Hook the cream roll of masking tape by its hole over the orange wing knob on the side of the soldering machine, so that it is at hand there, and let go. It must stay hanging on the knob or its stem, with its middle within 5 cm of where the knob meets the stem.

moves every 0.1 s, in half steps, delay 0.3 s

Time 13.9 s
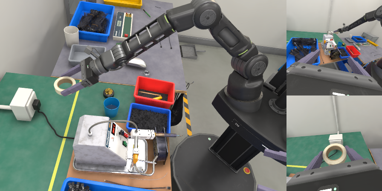C549 R443667398419555480476499597083e568577421 L602635309421539547550498587110e708556319

R558426430501486497500
R559434429502486495500
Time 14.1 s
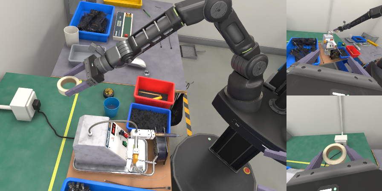C549 R449659391420556476471499596083e573571421 L602635309421539547550498587110e708556319

R562444426504486492500
R566456423506488487500
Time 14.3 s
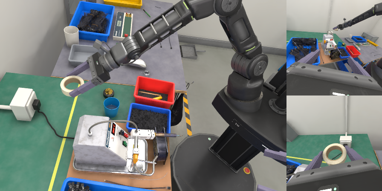C549 R455651384422557473467499594083e579567422 L602635309421539547550498587110e708556319

R571470421508488482500
R574482418510490479500
